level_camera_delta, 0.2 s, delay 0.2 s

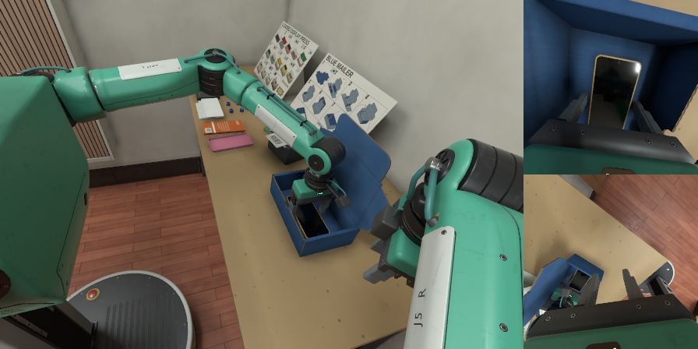R 213 357 201, -4 99 16, -47 12 -87, 44. L 177 558 453, 0 100 -1, -95 0 -30, 85. Base. Camera 573, 6 68 73, 100 -8 0

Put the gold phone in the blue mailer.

R501500500500500500500 L501458500500500501501 B500500500
